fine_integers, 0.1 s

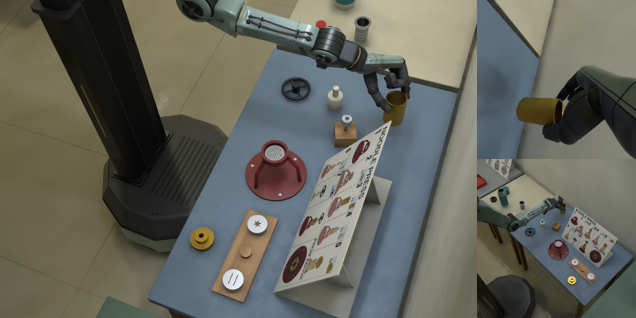R 802 71 180, 60 -33 -73, 48 88 0, 31, tips 20 22 148, 20 89 150, 8 54 76, -14 52 68. Base. Camera 903 -930 1388, -29 47 -84, 91 41 -8
80177,7060,18003,5890,23271,-2329,3083,2004,2154,14845,1950,8890,14990,812,5402,7557,-1423,5152,6777,0,0,0

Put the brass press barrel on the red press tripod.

80164,7076,18188,5892,23257,-2322,1538,1996,3826,14555,2159,7189,14689,814,5405,7547,-1426,5155,6768,1,0,-2
